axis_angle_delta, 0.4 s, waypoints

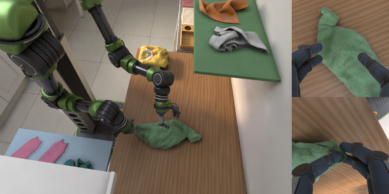R 359 -257 895, 11 28 -95, -80 59 8, 0, tips 0 -4 140, 12 7 145, -12 7 144. L 560 -210 953, 47 -22 -86, -50 -86 -5, 60, tips 0 39 145, 12 -38 147, -12 -38 147. Base. Camera 481 -572 1766, -7 51 -86, 99 14 0

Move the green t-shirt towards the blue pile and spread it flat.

right position: 0.0 0.0 0.0; thumb: 0.0 1.2 -0.7; index: 0.0 -1.3 -0.6; middle: 0.0 -1.3 -0.6
left position: -1.2 -5.7 -1.3; rotation: -0.11 0.46 0.88 19.1; gripper: 5.2; thumb: 0.0 -0.3 0.0; index: 0.0 0.3 0.0; middle: 0.0 0.3 0.0
base: 0.0 0.0 0.0
